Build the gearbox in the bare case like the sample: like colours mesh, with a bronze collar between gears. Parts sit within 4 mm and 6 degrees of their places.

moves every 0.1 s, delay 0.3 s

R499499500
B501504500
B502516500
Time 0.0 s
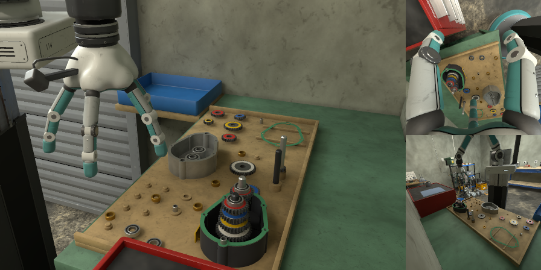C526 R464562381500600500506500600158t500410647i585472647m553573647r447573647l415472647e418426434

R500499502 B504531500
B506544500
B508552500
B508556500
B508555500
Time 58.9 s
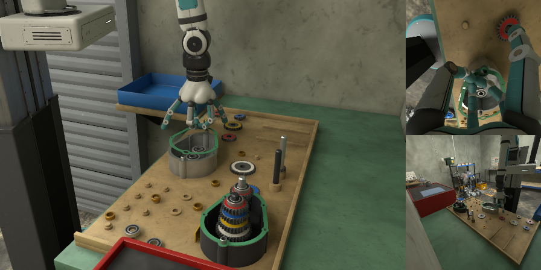C526 R496610497500600499527499404000t500494631i594469643m506507633r494505633l407470643e469449500

R500500499501502497500
R501500498501504495500
R500500498500505494500
R500500498500504495500
R500499498500502497500
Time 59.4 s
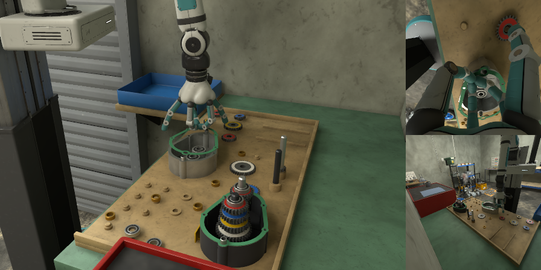C526 R497610497504600500524499403000t500494631i594469643m506507633r494505633l407470643e469449500

R500499498500501498500
hold
hold
hold
hold
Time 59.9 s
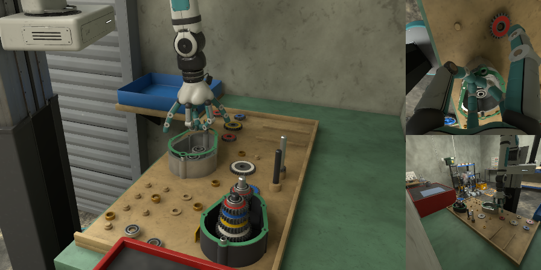C526 R497610496509600499520498402000t500494631i594469643m506507633r494505633l407470643e468449499

hold
R499500499500500499500
hold
R498501499
R499503500
R499503500
R499503499
R499503499
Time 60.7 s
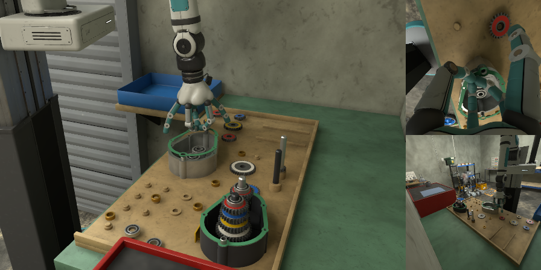C526 R497611496510600499520497402000t500494631i594469643m506507633r494505633l407470643e469449499

R499503499
R499502500
R499502500
Rt500497500i505499497m499501498r501502498l495498497
Rt500489501i512496492m504508499r496509499l487495492
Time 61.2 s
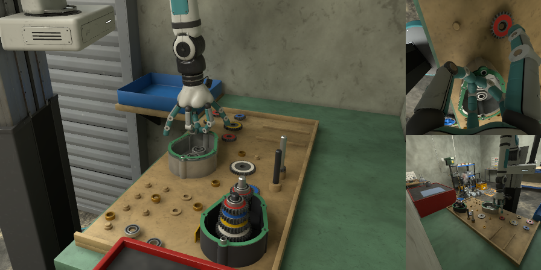C526 R497613496510600499520497402000t500494631i594469643m506507633r494505633l407470643e470451499

Rt500483503i513496491m508512500r493513500l486495491
Rt500485502i512496491m507511501r493512501l488496491
Ri509497493m505507501l491497492
R499500499
Ri504499496
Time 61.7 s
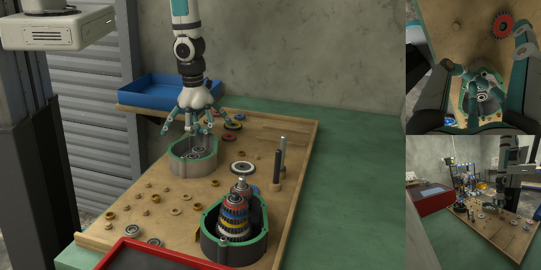C526 R497613496510600499520497402020t500481633i604466636m511514632r489514632l395466636e470451499

hold
hold
Ri501500500
Ri500500501
R499497499500500500500i500500501
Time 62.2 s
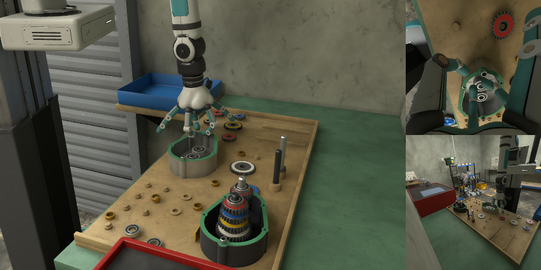C526 R497614496510600499520497402032t500476633i612464629m514519633r486519633l388463629e470452499

R500492499
R501489498
R502488496500500501500
R508485489500500504500
R516483481500500506500
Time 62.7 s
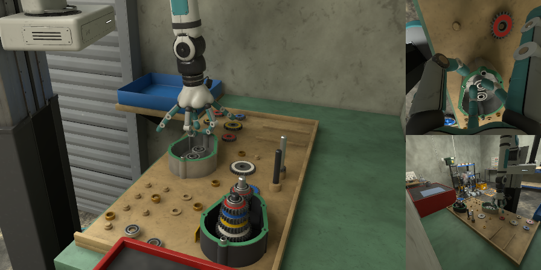C526 R498612496510600499520497402032t500476633i612464630m514519633r486519633l388463629e469449499

R517486480500500506500
R513491484500500504500
R508495490500500503500
R504497495
hold
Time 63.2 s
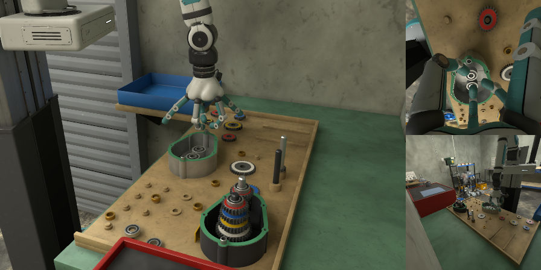C526 R504604489502600499520499402032t500476633i612464630m514519633r486519633l388463629e466447495

hold
hold
hold
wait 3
Rt500498502m502502502r499502502
Rt500484511m510514511r491513511
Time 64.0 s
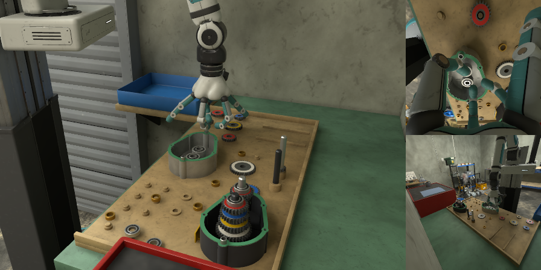C526 R506604487500600499521499402032t500476633i612464630m514519633r486519633l388463629e466447495

Rt500462517m524533517r476533517
Rt500448513m531542513r469542513
Rt500452503m528538504r472538504
Rt500469497m519526497r481526497
hold
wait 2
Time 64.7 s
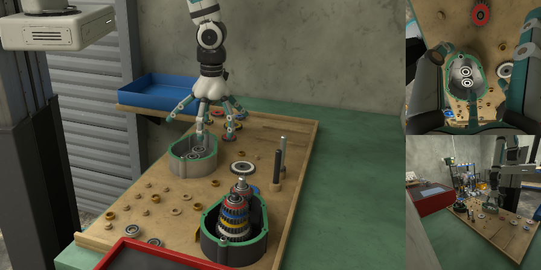C526 R506604487500600499521499402143t500419649i612464630m547564650r453564650l388463629e466447495

R500492499t500507499m498498499r502498499
R502485497t500511500m496495500r504495500
R509482488t500512500m494493500r506492500
R518484478500499500500t500509500m494492500r506492500
R526486470t500507500m494491500r506492500
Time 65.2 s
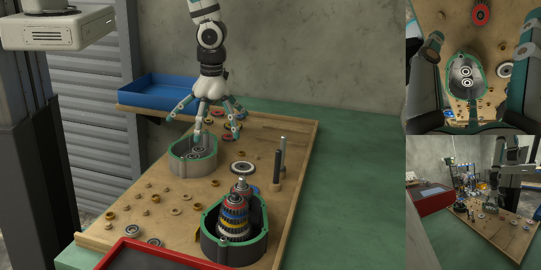C526 R506601487500600499521499402158t500414647i612464630m552571647r448571647l388463629e465445495

R529489466501498500500m494491499r506492499
R530490465t500504499m494492499r506492499
R530490465500498500500t500505500m494491500r506491500
R531490465t500506500m494491500r506491500
R531490465500498500500t500507500m493491500r507491500
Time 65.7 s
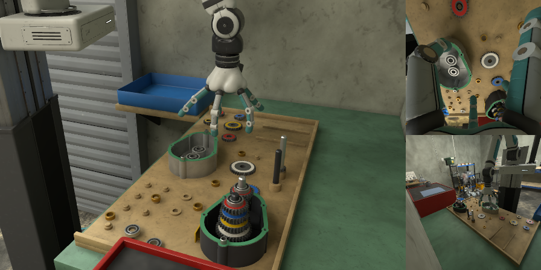C526 R519594473500600500523500403128t500428647i612464630m542558647r458558647l388463629e465447488

R531490464500498500500t500508500m493491500r507491500
R530490465499498499500t500508500m493491500r507491500
R527494469t500508500m493490500r507490500
R523499474500499499500t500508500m493490500r507490500
R515506483t500508500m493490500r507490500
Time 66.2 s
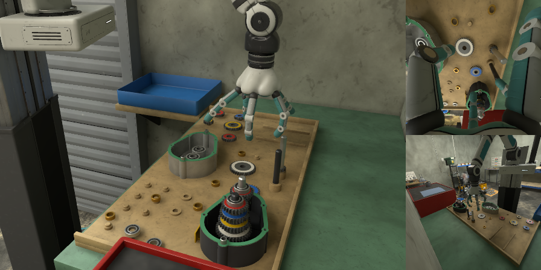C526 R537589454499600501526501403100t500438647i612464630m533545646r467545647l388463629e469457480

R506510492t500509500m493491500r507490500
R501508498t500510500m493491500r507490500
R499504500t500511500m493490500r507490500
R499501500t500511500m493491500r507491500
Rt500511500m497496500r503496500
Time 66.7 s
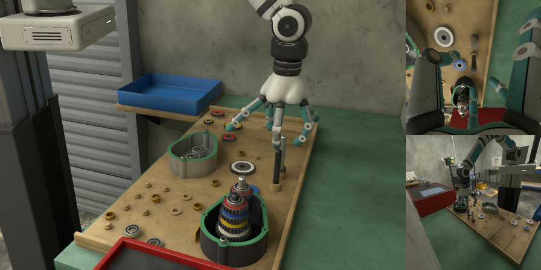C526 R546591444500600501528501404069t500450647i612464630m523531647r477531647l388463629e472465476

Rt500511500m497496500r503495500
Rt500512500m497496500r503496500
Rm499498500r501499500
Rt500508497i500500499m495493497r506493497l501500501
Rt500501500i501499499m499499500r501499500l499500500
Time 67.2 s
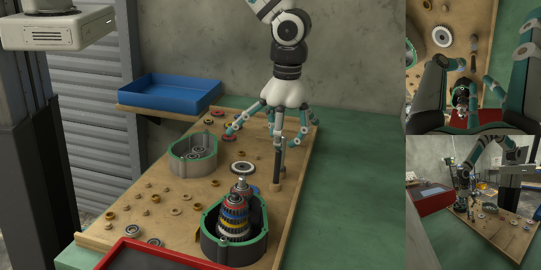C526 R546592444500600500527500404042t500467647i612464630m516522647r484522647l388463629e473466476

Rt500501500r500499500
Rt500508497i501500499m496495497r503495497l503501503
Rt500500501i502500498m500499500r500499500l501500501
Rt500502501r500500501
Rt500505498i499500500m497496498r503496498l501500501
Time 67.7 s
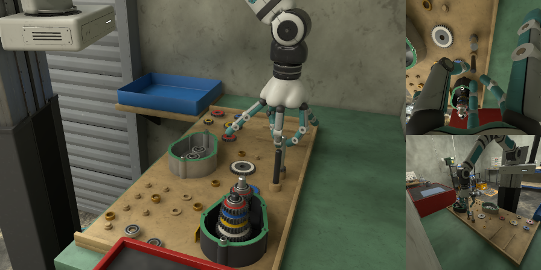C526 R546592444500600500527500404031t500475646i611463630m513518646r487518646l386463628e473466476

Rt500500501i501499499m501501501r499501501l500500499
Rt500500501
Rm502503502r498503502
Rl496499496
Rl496499496
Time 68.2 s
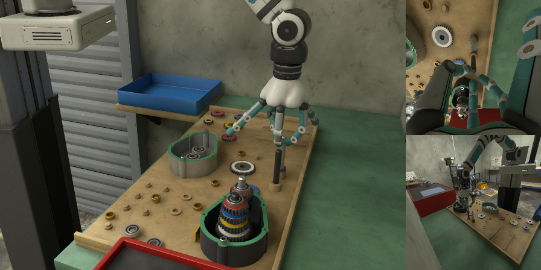C526 R546592444500600500527500404022t500480645i612463630m511515645r489515645l389464631e473466476

R499500500500499500500
R498504499500497500500
R498509498500496500500
R498511497500495500500
R498511497500495500500
R498511498500497500500
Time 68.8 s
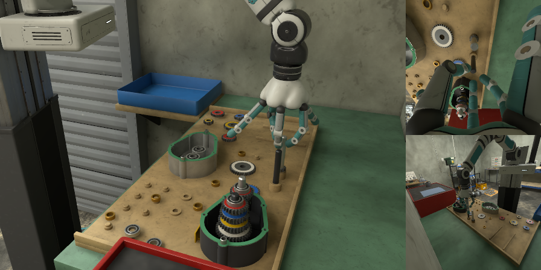C526 R546594444500600500530500405026t500479647i613463629m513517646r487517647l390464632e473467475

R498512500
R499510500
R499506500
R499503500
hold
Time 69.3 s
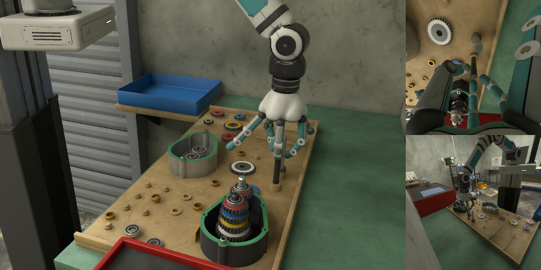C526 R545600443500600501535501406026t500479647i613463629m513517646r487517647l391464632e475472474

hold
Rt500502500m499499500r501499500l497499497
Rt500506500m497496500r503496500
hold
Rt500506500m497496500r503496500
Rt500506500m497496500r503496500
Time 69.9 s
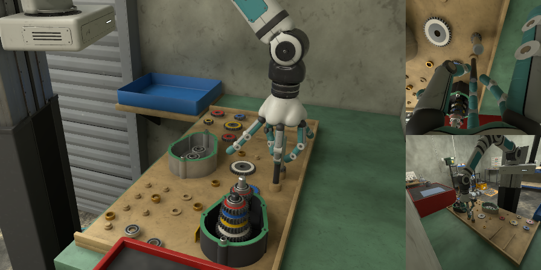C526 R545602442500600500535500406023t500481647i613463629m512516647r488516647l391464632e475472474

Rt500506500m497496500r503496500
Rm497496500r504495500
Rt500505497m498497498r503497498
Rt500511493i497501503m494492494r506492494l499500499
Rt500517488i494502505m491488490r509488490l502501502
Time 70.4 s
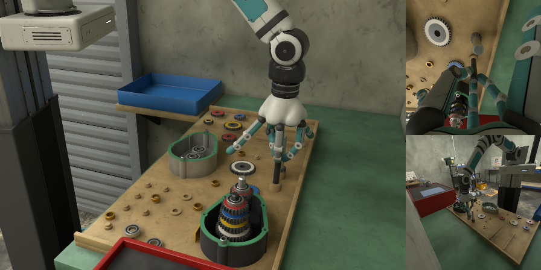C526 R545602442500600500535500406012t500487648i613463629m509512648r491512648l391464632e475472474

Rt500513492i494502505m493491493r506491493l505502504
Ri494502505l506502504
Ri494502505l506502504
Ri494502505l506502504
Ri494502504l507502504
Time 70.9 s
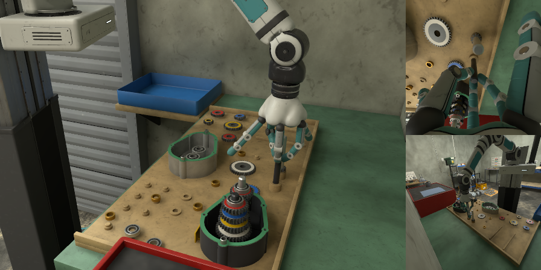C526 R545602442500600500535501406010t500489647i607465634m508512646r492511646l396466637e475472474

Ri494502504l507502504
Ri495502503l507502504
R499498501i494502504l507502504
R499497501
hold
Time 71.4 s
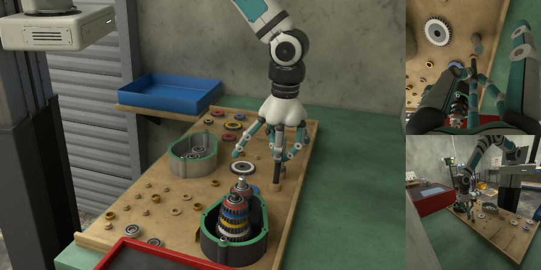C526 R545602442500600500535501406010t500489647i598468640m508512646r492511646l405469642e475472474

hold
hold
R499491500
R498482501
R492474504
R484470509500499500500m493489493
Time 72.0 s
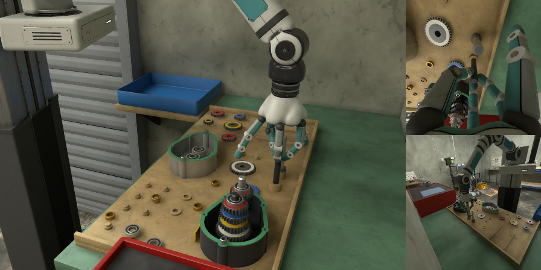C526 R545601443500600500535501406010t500489647i594469644m508512646r492511646l410471645e475471474

R471474516t500514491m492488492r508489492
R461483522500499500500t500516490m491487491r509488492
R456488525t500517489r509488491
R455490525501499501500
R455490525501498501500t500516490
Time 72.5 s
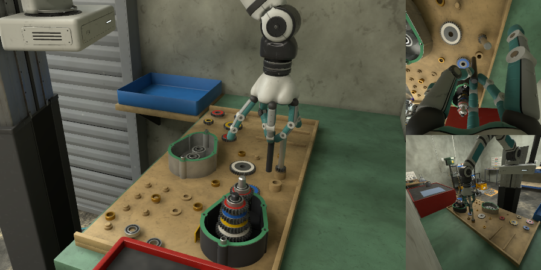C526 R536589448500600500536500407010t500489646i594469644m509512646r492511646l410471645e467454478

R456491525
R455493526500499500500
R455497526
R459502523501499501500
R464508519501499501500
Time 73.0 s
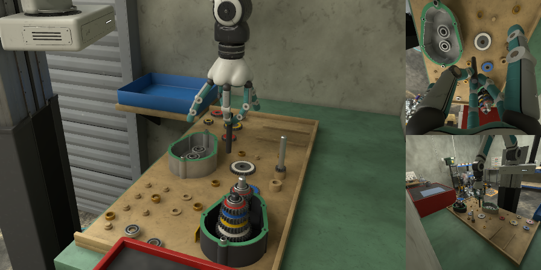C526 R512584461500600501538501408010t500489646i594469644m509512646r493511646l410471645e454438485

R476512513
R487513507
R494510503
R498506500
R499502500
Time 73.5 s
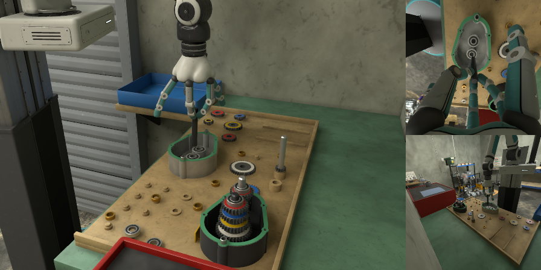C526 R494588471500600501540501408010t500489646i594469644m509512646r493511646l410471645e451435488

hold
hold
hold
R499499499
Rm490486490
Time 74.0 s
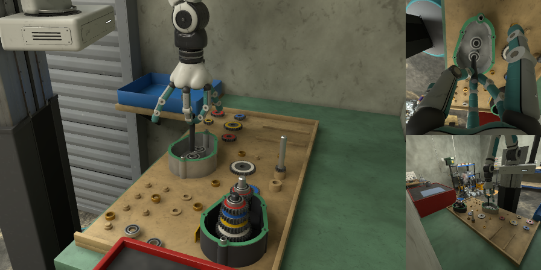C526 R493591472499600501540501408010t500489646i594469644m509512646r493511646l410471645e452436487

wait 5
R499500500
hold
hold
hold
R499501500499499499500
R499504500499499498500
R498506500499500498500
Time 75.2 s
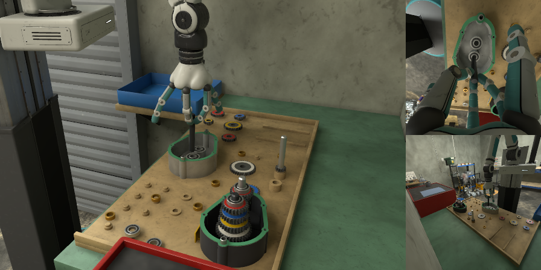C526 R493591472499600501540501408010t500489646i594469644m509512646r493511646l410471645e453436487

R499506500
R499505500
R499504499
R499503499
R499504500
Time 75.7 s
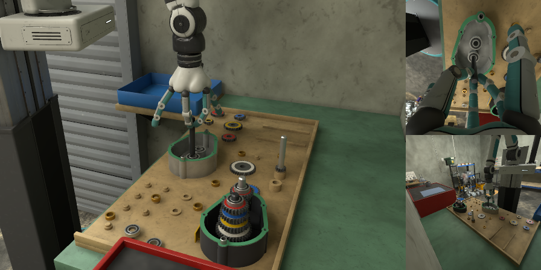C526 R493594472502600500540499408010t500489646i594469644m509512646r493511646l410471645e455438486

R499506500
R499507500
R499507500
R499506500
R499503500
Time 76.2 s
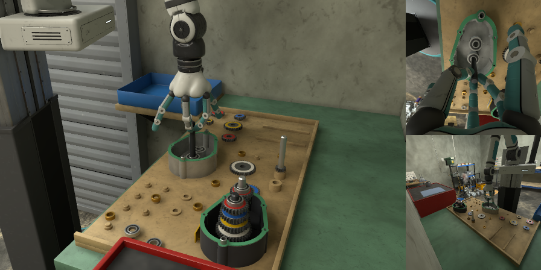C526 R493597472502600500540499408010t500489646i594469644m509512646r493511646l410471645e457440485

hold
hold
R499499500t501512493m492489493r506491494
Rt500504498m497496498r502497498
Rt500499500m500501500r500501500
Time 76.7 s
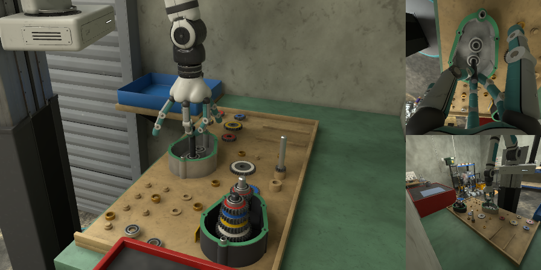C526 R493600472502600500540499408010t500489646i594469644m509512646r493511646l410471645e458442485

hold
Rt500500499m501501499r500501499
Rt500500499r500501499
Rt500497499m502502499r498502499
Rt500492500i506498496m504505500r496505500l492498496
Rt500491500i510497493m504506500r495505500l487496492
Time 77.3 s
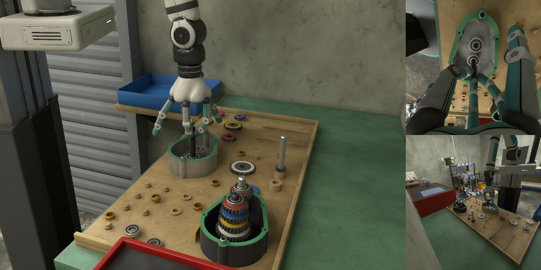C526 R493600472502600500540499408014t500487647i594469644m510513646r492513646l410471645e458442485

Rt500494501i514496490m502504501r497504501l484495489
Rt500498500i511497492m500501501l485495489
Ri510497492l489496492
R499498500m500499500l493498494
R499490500i504498496l497499497
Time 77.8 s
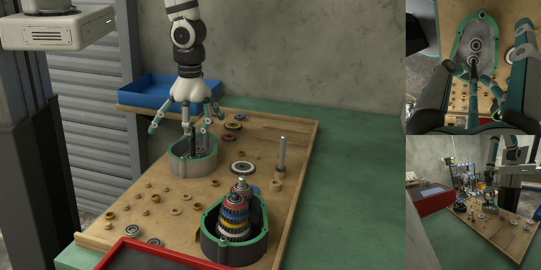C526 R493600472502600500540499408028t500478647i606466635m513519647r487518646l395466635e458442485

R501482499i502499498l498499498
R510478498
R519481496500500501500i501500499
R521494496
R517506497501500501500
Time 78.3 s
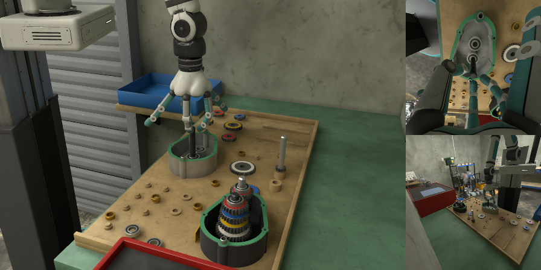C526 R495594472502600500540499408028t500478646i612463630m513518647r487518647l389464631e455438487

R511508498
R505505498
hold
hold
hold
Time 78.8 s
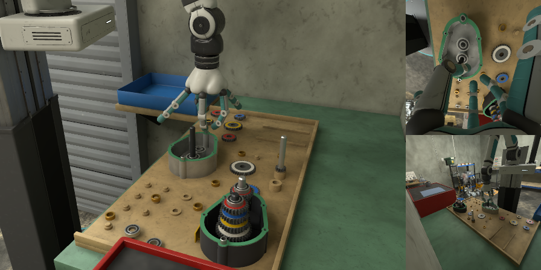C526 R503594470500600500540500408028t500478646i613463629m513518647r487518647l387463629e458441486

hold
Rt500496501m502503501r498503501
Rt500480506m511516505r488516505
Rt500459506m526536506r474535506
Rt500446501m534547500r466547500
Rt500452495m530541495r470541495
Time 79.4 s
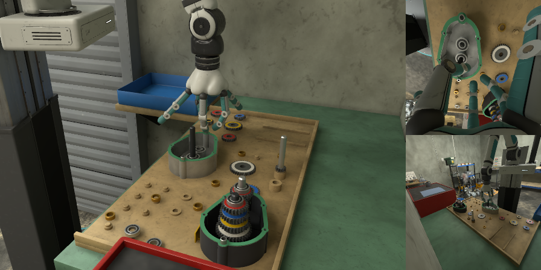C526 R503594470500600500540500408038t500473648i613463629m516521648r485522648l387463629e458441486

Rt500469493
Rt500485496
hold
hold
Rt500501500
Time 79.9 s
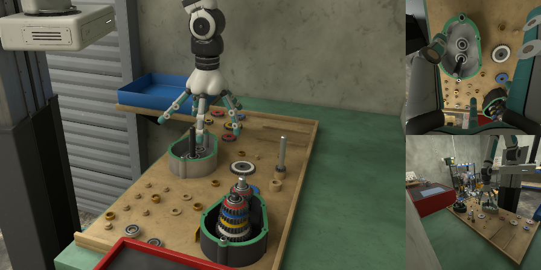C526 R503594470500600500540500408158t500411647i613463629m552571647r448572647l387463629e458441486

R500495500500499500500t500508500m498498500r502497500
R502488499t500511500m496495500r504494500
R509486498500495500500t500512500m494492500r506492500
R520489496500490500500t500509499m494492499r506492499
R530495495500485500500t500507499m494492499r506492499
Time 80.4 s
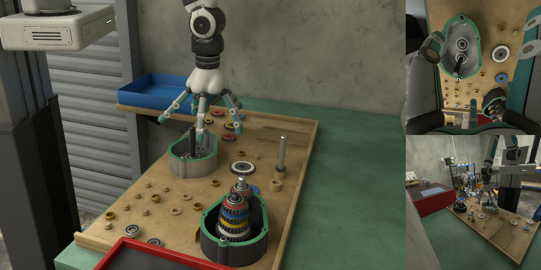C526 R504592470500600500541500409155t500416647i613463629m551570647r449570647l387463629e457440487

R535501494500483500500t500505500m494492500r506492500
R536507493500482500500t500505500m494491500r506491500
R534513493500483500500t500505500m494491500r507491500
R525524495500487499500t500506500m493491500r507490500
R512535498500494499500t500507500m493491500r507491500
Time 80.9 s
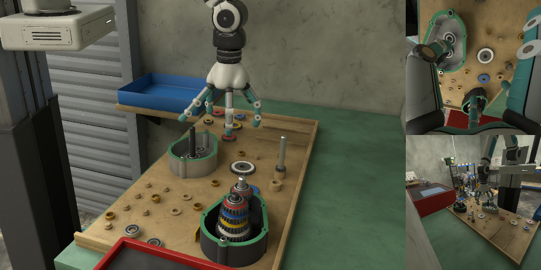C526 R520591468500600500564501423126t500428647i613463629m541557647r459557647l387463629e463446486

R503537500t500508500m493490500r507490500
R500529500t500508500m493490500r507490500
R499518500499500499500t500508500m497496500r503496500
R498510500t500508500m497496500r503496500
R498504500t500509500
